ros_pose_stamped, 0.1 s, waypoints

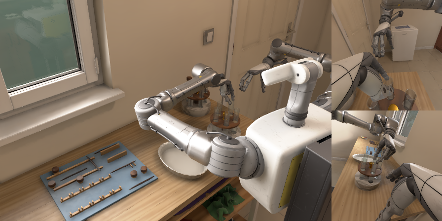R 560 -367 1025, -24 28 -93, 35 92 18, 104, tips 9 -10 133, 25 112 135, 6 113 135, -11 113 131. L 527 -181 1034, -42 -25 -87, -46 89 -3, 9, tips 16 -33 134, 16 -69 135, 7 -48 68, -11 -47 60. Base. Camera -424 741 1799, 73 -42 -54, -51 -86 -1
right_pose: {position: {x: 0.5595, y: -0.3672, z: 1.0253}, orientation: {x: -0.162, y: -0.969, z: -0.119, w: 0.146}}
right_gripper: {position: 0.1037}
right_thumb: {thumb_x: 0.0088, thumb_y: -0.0100, thumb_z: 0.1331}
right_index: {index_x: 0.0249, index_y: 0.1123, index_z: 0.1349}
right_middle: {middle_x: 0.0065, middle_y: 0.1127, middle_z: 0.1353}
right_ring: {ring_x: -0.0113, ring_y: 0.1131, ring_z: 0.1313}
left_pose: {position: {x: 0.5267, y: -0.1811, z: 1.0339}, orientation: {x: 0.228, y: -0.941, z: 0.073, w: 0.240}}
left_gripper: {position: 0.0093}
left_thumb: {thumb_x: 0.0157, thumb_y: -0.0330, thumb_z: 0.1339}
left_index: {index_x: 0.0163, index_y: -0.0686, index_z: 0.1353}
left_middle: {middle_x: 0.0067, middle_y: -0.0483, middle_z: 0.0676}
left_ring: {ring_x: -0.0106, ring_y: -0.0467, ring_z: 0.0601}
base: {forward: 0.0000, left: 0.0000, turn_left: 0.000}

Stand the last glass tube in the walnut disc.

right_pose: {position: {x: 0.5594, y: -0.3672, z: 1.0248}, orientation: {x: -0.163, y: -0.969, z: -0.117, w: 0.144}}
right_thumb: {thumb_x: 0.0088, thumb_y: -0.0099, thumb_z: 0.1331}
right_index: {index_x: 0.0249, index_y: 0.1122, index_z: 0.1349}
right_middle: {middle_x: 0.0065, middle_y: 0.1127, middle_z: 0.1354}
right_ring: {ring_x: -0.0114, ring_y: 0.1130, ring_z: 0.1314}
left_pose: {position: {x: 0.5264, y: -0.1814, z: 1.0211}, orientation: {x: 0.228, y: -0.941, z: 0.074, w: 0.240}}
left_gripper: {position: 0.0000}
left_thumb: {thumb_x: 0.0157, thumb_y: -0.0630, thumb_z: 0.1219}
left_index: {index_x: 0.0222, index_y: -0.0379, index_z: 0.1224}
left_middle: {middle_x: 0.0066, middle_y: -0.0484, middle_z: 0.0676}
left_ring: {ring_x: -0.0106, ring_y: -0.0468, ring_z: 0.0600}
base: {forward: 0.0004, left: 0.0000, turn_left: -0.001}
